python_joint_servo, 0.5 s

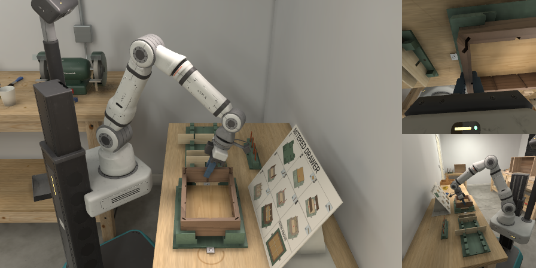R joints 62 21 106 -10 73 159, 220 -389 931, -31 23 -92, -60 -80 1, 15. Torso joints 400. Camera -509 -1266 1717, 55 68 -48, 78 -62 1
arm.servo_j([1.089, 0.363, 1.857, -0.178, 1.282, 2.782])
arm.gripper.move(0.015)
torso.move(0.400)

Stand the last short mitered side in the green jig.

arm.servo_j([1.082, 0.388, 1.857, -0.182, 1.279, 2.793])
arm.gripper.move(0.000)
